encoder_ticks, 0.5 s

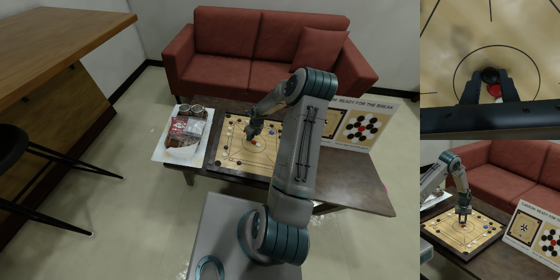R joints 3 51 11 99 -18 31 -26, 584 45 517, 0 0 -100, 71 -71 0, 27. Torso joints 264. Base. Camera -6 167 1265, 56 13 -82, 23 -97 0
2085,2634,2176,3175,1849,2406,1751,27,264,0,0,2048

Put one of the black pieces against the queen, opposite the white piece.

2087,2641,2173,3178,1846,2395,1750,38,264,0,0,2048
